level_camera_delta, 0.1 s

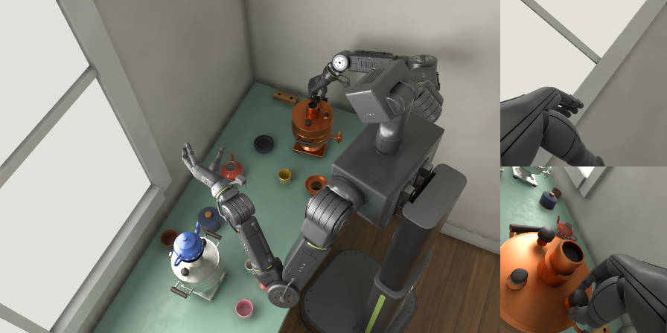R 128 1514 1267, -2 100 -1, -98 -2 -18, 12, tips 11 21 105, 15 54 105, 5 37 58, -8 33 53, -18 33 48. L -227 1109 775, -2 -2 100, 96 30 2, 81, tips 13 10 103, 18 -89 104, 3 -90 105, -11 -90 102, -24 -88 86. Base. Camera 1748, -8 84 54, 100 9 0

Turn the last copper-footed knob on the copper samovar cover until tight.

R501500500500500500504t502496499i498505500m500500500r500500499l500500500 L500500500 B500500500
